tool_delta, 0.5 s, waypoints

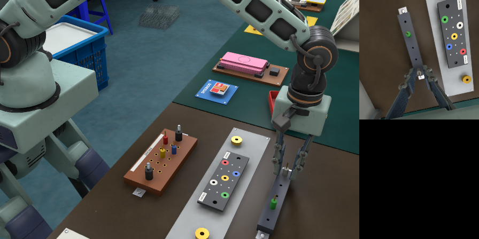R 236 569 586, 0 100 -1, -90 0 44, 23. Camera 613, 0 60 80, 100 0 0

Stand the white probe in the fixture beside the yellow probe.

R500500499500500500477
